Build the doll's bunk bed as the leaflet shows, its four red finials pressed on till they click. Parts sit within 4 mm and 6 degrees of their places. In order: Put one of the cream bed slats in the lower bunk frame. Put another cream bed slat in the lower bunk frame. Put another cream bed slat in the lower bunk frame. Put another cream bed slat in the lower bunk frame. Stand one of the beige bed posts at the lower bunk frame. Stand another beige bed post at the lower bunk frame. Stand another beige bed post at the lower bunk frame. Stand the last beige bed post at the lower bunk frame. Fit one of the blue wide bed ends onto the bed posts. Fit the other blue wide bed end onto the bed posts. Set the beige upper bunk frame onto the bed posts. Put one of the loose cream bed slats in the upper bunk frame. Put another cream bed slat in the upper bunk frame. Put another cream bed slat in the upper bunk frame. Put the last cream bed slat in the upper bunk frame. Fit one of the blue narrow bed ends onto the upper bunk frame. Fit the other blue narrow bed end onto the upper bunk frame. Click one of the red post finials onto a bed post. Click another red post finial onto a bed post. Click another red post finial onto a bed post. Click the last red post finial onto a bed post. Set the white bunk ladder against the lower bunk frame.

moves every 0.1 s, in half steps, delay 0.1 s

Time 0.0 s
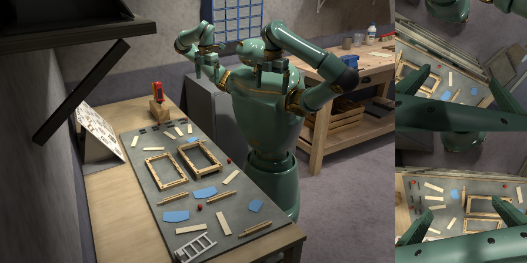C529 R506609566500600500566500425110e477579628 L567605514500600501566500425110e621587483

hold
B501501499
B503504496
R500500500 L500500500 B507508491
B510513487
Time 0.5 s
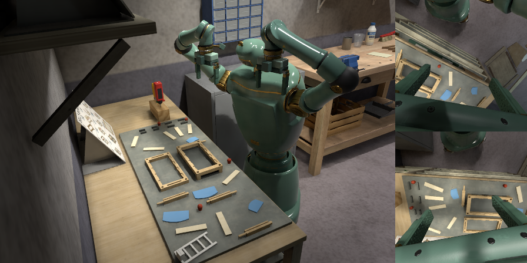C529 R506609566500600500566500425110e477579627 L566605513500600500566500425110e620587482

L500500498 B513516483
B516519480
B518522477
B521524474
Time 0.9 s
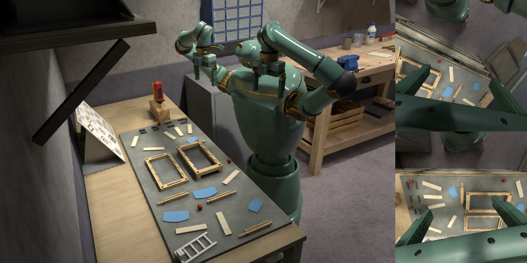C529 R504609561500600500561500421110e478579625 L560605505500600500561500421110e614587472

B522526473
B523527472
B523527471
B523527471
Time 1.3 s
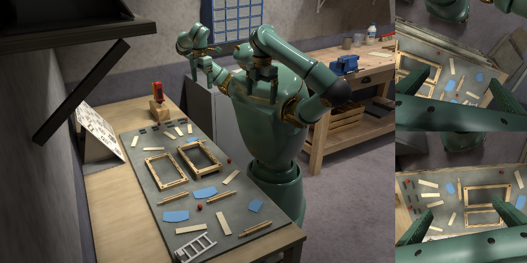C529 R500609554500600501554500416110e479579620 L551605493500600501555500416110e602587457

B523526472
B521525474
B519523477
B516520480
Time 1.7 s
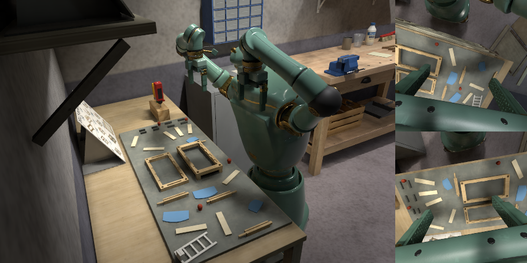C529 R495609547500600501547500412110e480579615 L541606482500600501547500412110e588587442

B514517482
B511513486
B508509490
B504505495
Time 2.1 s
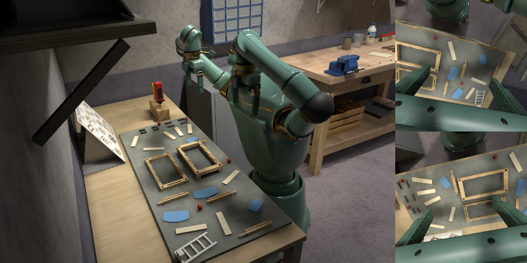C529 R492609543500600501543500410110e481579611 L535606476500600501543500410110e579587432

hold
hold
hold
hold
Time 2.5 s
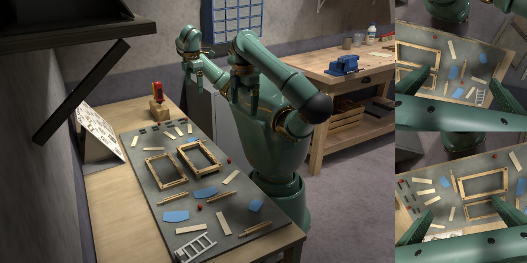C529 R492609543500600500542500409110e481579611 L534605476500600501542500409110e578587431

hold
hold
R502494502 L502494502
R504482502e506484502 L504482502e516476507
R506464502500500502500e512466504 L506464504e525456513
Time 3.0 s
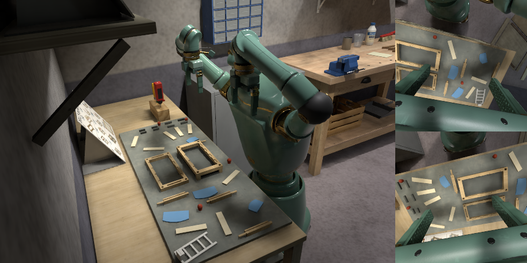C529 R492609543500600500542500409110e481579611 L534605476500600501542500409110e578586431

R508450504e518454503 L508450504498500502500e525444517
R504448504e520452503 L504448502e523444517
R498452500e520454503 L500452500e527440521
R496458498e516456501 L498456500e529440521
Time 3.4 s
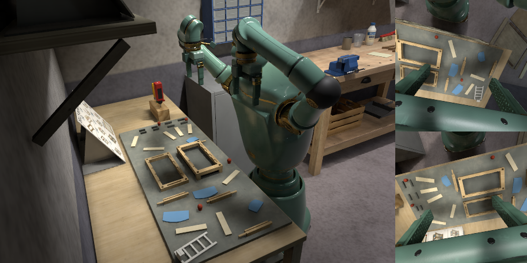C529 R493599544499600500542501409110e485570611 L536595476500600500542500409110e583575435

R498466498e510462502 L498466500e519452513
R498480498e506472502 L496480498502500500500e512464508
R496496498500500498500 L494494496e508482504
L498500498500500500500
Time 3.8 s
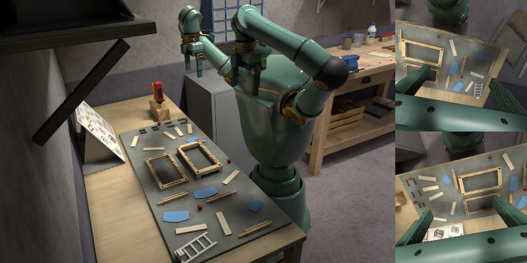C529 R492591543499600500542501409110e487561611 L535588476500600501542501409110e588564438

hold
hold
hold
R492512512 L498520502500496500460e487516486
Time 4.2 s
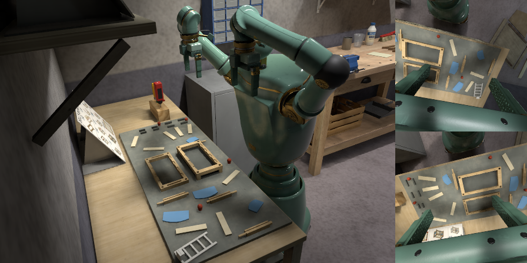C529 R491592543501600501542500409110e487561611 L534588476500600501542501409110e588563438

R479530527 L494548504500492500460e477536471
R462552543 L488582506500488500460
R452568558 L486604509500484500464
R448574564500500502500 L486614511500482500500
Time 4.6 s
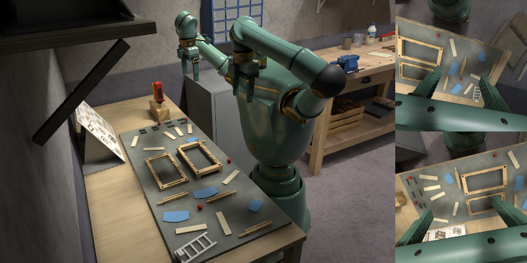C529 R487598548501600500542500409110e484566618 L533599476500600500548500412068e584570433

R446576566 L486618513500482500500
R446576566 L488618510500482502500
R446578566 L486620511500480502500
R446578566 L486618511502480502500
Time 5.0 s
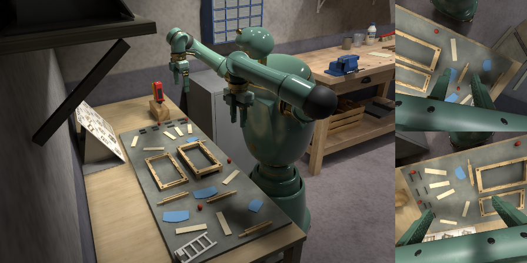C529 R474616563500600500542500409110e480578634 L530625479500600500559500419038e578583427

R446578566 L486620511502482500500
R446578566 L486620511500482500500e464550493
R450572562 L484618511500482502500e466548497
R460556550 L486616511500482502500e464558497
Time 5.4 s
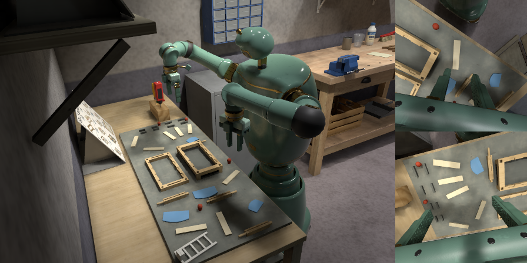C529 R462633577500600500542500409110e481590647 L527652481501600500570499429038e570595424

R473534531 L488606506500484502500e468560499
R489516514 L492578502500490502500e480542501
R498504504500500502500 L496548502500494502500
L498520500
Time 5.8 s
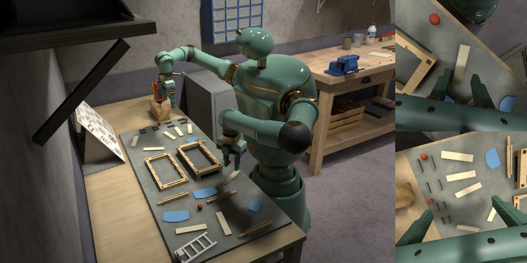C529 R456642585500600500542500409110e483596652 L524675483501600500578500437038e563606424

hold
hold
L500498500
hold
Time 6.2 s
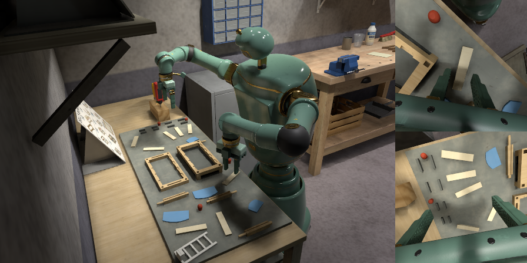C529 R456642585499600500542500409110e483596652 L524678483500600500579500438038e563608424

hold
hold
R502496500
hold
